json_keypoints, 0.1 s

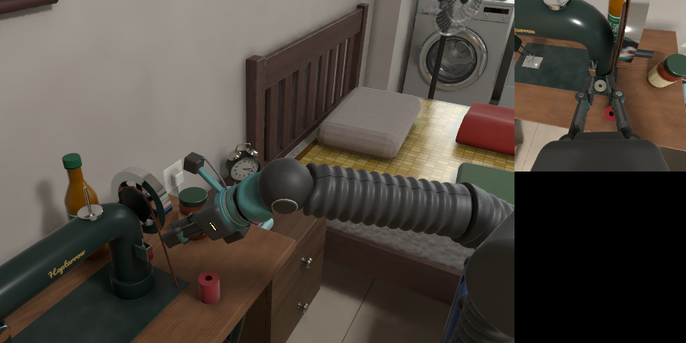R 446 364 160, 70 41 -59, 51 -86 0, 19. Camera -107 652 646, 66 -55 -51, -64 -77 1
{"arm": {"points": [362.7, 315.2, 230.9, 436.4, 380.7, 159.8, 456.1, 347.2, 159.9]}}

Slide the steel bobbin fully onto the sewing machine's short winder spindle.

{"arm": {"points": [376.6, 332.2, 242.9, 452.3, 394.0, 172.7, 463.4, 377.4, 172.7]}}
